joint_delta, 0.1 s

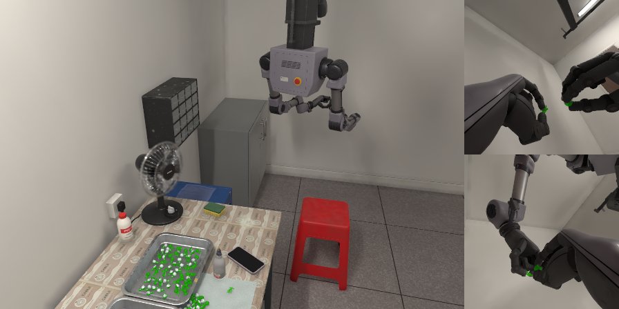R joints 7 2 77 123 -70 -160, 521 -26 962, 81 58 3, -43 56 71, 8, tips 15 33 124, 21 57 126, 5 55 125, -12 42 58, -28 39 52. L joints 12 -2 78 111 -51 -96, 577 5 964, 55 -77 -32, -31 17 -93, 0, tips 16 -34 108, 22 -54 110, 5 -44 71, -11 -41 63, -27 -38 56. Torso joints 524. Base. Camera -1849 -970 1797, 70 56 -45, 62 -79 -2

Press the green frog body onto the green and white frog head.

R500500500500500500492t502509498i499493498m500497499r500500500l500500500 Lt500499499i500502499m500500500r500500500l500500500 B500500506
